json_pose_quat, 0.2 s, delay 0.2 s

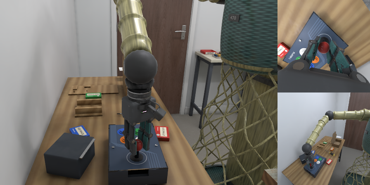R 699 246 112, 0 -1 -100, 98 19 0, 31. Base. Camera 894 747 495, -33 -86 -38, -94 35 3
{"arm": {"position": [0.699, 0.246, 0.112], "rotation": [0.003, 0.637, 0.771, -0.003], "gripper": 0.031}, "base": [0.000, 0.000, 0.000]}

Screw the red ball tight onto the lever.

{"arm": {"position": [0.699, 0.246, 0.114], "gripper": 0.046}}
